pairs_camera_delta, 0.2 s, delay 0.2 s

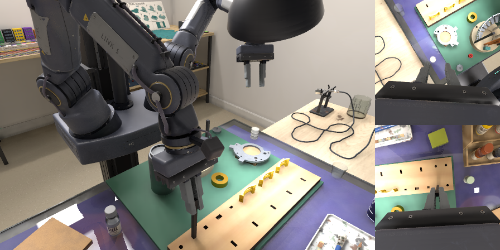R 13 152 463, 16 94 31, -77 32 -55, 8. L 223 -137 803, 4 99 10, -100 5 -8, 35. Base. Camera 488, 0 -86 -51

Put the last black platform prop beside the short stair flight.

R: position x=+0 y=-14 z=-8 | L: position x=+0 y=+0 z=+0 | base forward=+0 left=+0 turn_left=+0.0
